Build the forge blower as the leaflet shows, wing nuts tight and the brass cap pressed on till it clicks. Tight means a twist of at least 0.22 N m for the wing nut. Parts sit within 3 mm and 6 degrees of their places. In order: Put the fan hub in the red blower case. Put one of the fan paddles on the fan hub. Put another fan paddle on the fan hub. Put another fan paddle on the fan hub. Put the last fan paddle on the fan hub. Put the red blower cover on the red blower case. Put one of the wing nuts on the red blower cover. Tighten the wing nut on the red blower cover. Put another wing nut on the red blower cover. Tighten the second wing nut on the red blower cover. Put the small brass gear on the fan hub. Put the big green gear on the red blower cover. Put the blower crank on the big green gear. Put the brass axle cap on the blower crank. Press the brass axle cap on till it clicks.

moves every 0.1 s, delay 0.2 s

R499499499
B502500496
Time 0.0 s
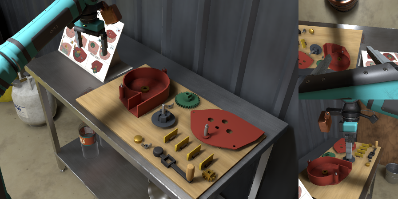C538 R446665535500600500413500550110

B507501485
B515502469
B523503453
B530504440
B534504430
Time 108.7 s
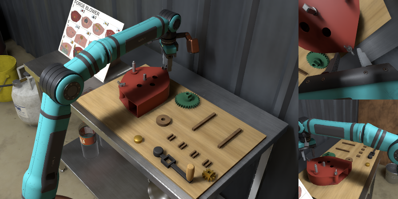C538 R521714579500600500476500597054

hold
R500500499
R500499499500500500460
R500499499500500500460
R500499499500500500460
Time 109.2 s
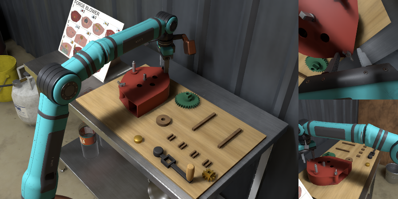C538 R519716580500600500476500597054

R500499499500500500467
hold
hold
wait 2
R499498499500522500500
R499498499500543500500
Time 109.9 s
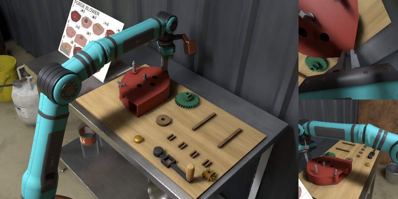C538 R519716580500600500476500597016

R499498499500560500500
R499498499500560500500
R499498499500545500500
R499498499500527500500
R499498499500512500500
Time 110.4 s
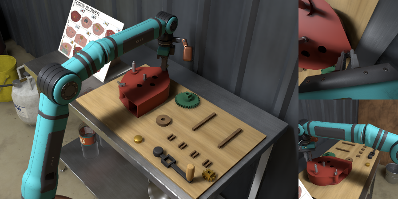C538 R519716580500600500540500592016

hold
hold
hold
R499498499500522500500
R499498499500539500500
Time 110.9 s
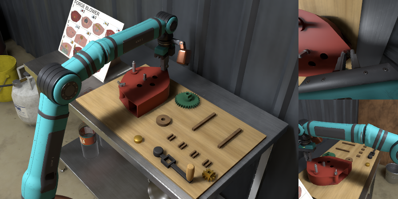C538 R519716580500600500553500585016

R499498499500541500500
R499498499500527500500
R499498499500513500500
R499498499500507500500
hold
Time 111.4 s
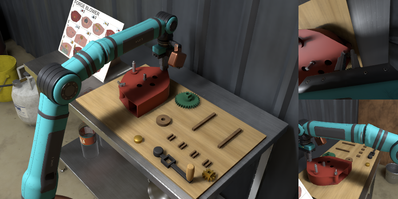C538 R519716580500600500581500559016

hold
R499498499500504500515
hold
hold
hold
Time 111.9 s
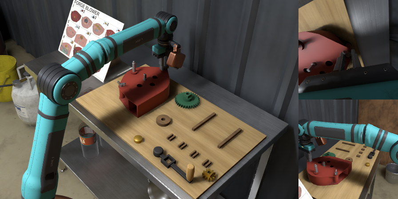C538 R519716580500600500582500557031

hold
hold
R500489498
R500478497
R501465493
R503460485
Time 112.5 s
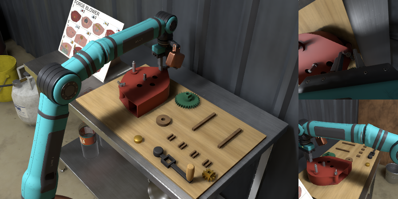C538 R519714580500600500583500555031

R507471467500498500500
R511488449
R514503437500497500500
R515507434500497500500
R515508435500497500500
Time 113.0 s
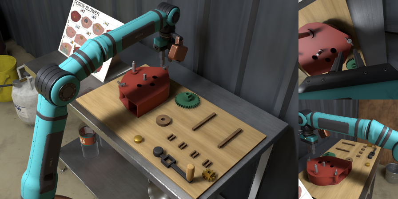C538 R522703568500600500582500557031

R515508435500497500503
R514507435
R514508435500497499500
R514508436
R515508436499497500500
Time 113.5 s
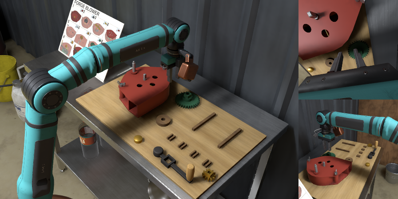C538 R529707539500600501580500560034

R514508436499497500500
R515508436499497500500
R514508435499497499500
R514508435
R514508436499497500500
